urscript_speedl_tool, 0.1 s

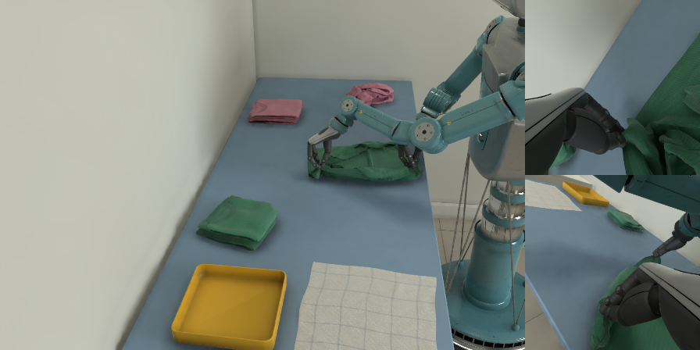R 460 902 1532, 10 96 -26, -98 5 -19, 0, tips 13 46 123, 21 46 124, 2 49 127. L 155 906 1559, -2 97 -24, 100 -1 -10, 0, tips 16 -38 125, 22 -50 126, 5 -48 124. Base. Camera 966, -2 52 86, 100 4 0

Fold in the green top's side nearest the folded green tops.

speedl(in_tool([-0.069, -0.014, 0.026, 0.07, 0.40, -0.04]), a=5) # right
rq_move(254) # right
set_thumb([0.000, 0.000, 0.000]) # right
set_index([0.000, 0.000, 0.000]) # right
set_middle([0.000, 0.000, 0.000]) # right
speedl(in_tool([0.069, 0.001, 0.030, 0.02, -0.28, -0.04]), a=5) # left
rq_move(255) # left
set_thumb([0.000, 0.000, 0.000]) # left
set_index([0.000, 0.000, 0.000]) # left
set_middle([0.000, 0.000, 0.000]) # left
set_base([0.000, 0.000, 0.00])
